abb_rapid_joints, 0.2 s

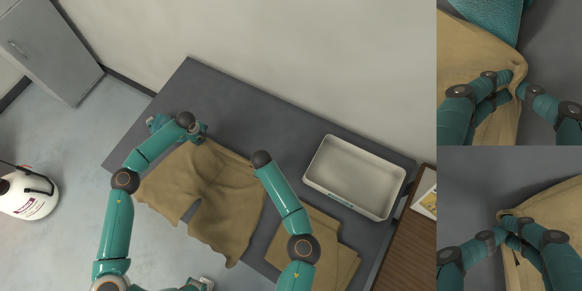R joints 116 30 -84 54 89 -79 -120, 665 -37 52, 17 -3 -98, -97 16 -18, 0, tips 0 -11 144, 12 -1 146, -12 2 146. L joints 110 52 -86 49 -81 74 12, 710 272 50, 17 -3 -99, 97 -16 17, 0, tips 0 13 145, 12 -4 147, -12 -3 146. Torso joints 393. Base. Camera 314 -105 1170, 32 24 -92, 39 -91 -10
T_ROB_R: MoveAbsJ [116.0,30.0,-84.5,54.4,89.2,-78.9,-120.3], vmax, fine, tool0;
T_ROB_R: g_MoveTo 0.0;
T_ROB_R: Set_thumb [0.0,-10.9,143.9];
T_ROB_R: Set_index [11.5,-0.7,146.1];
T_ROB_R: Set_middle [-11.5,1.7,145.8];
T_ROB_L: MoveAbsJ [110.1,51.5,-86.1,49.0,-81.1,73.7,12.2], vmax, fine, tool0;
T_ROB_L: g_MoveTo 0.0;
T_ROB_L: Set_thumb [0.0,13.2,144.6];
T_ROB_L: Set_index [11.5,-3.6,147.3];
T_ROB_L: Set_middle [-11.5,-2.9,145.9];
Set_torso [393.4];
Set_base [0.0,0.0,0.0];

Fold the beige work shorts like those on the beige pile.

T_ROB_R: MoveAbsJ [116.0,30.1,-84.5,54.6,89.1,-79.0,-120.1], vmax, fine, tool0;
T_ROB_R: g_MoveTo 0.4;
T_ROB_R: Set_thumb [0.0,16.0,127.7];
T_ROB_R: Set_index [11.5,-23.2,131.1];
T_ROB_R: Set_middle [-11.5,-19.9,132.4];
T_ROB_L: MoveAbsJ [110.1,51.6,-86.1,49.2,-81.2,73.7,12.3], vmax, fine, tool0;
T_ROB_L: Set_thumb [0.0,-16.3,127.3];
T_ROB_L: Set_index [11.5,22.7,131.6];
T_ROB_L: Set_middle [-11.5,19.6,132.2];
Set_base [8.4,-2.8,0.0];
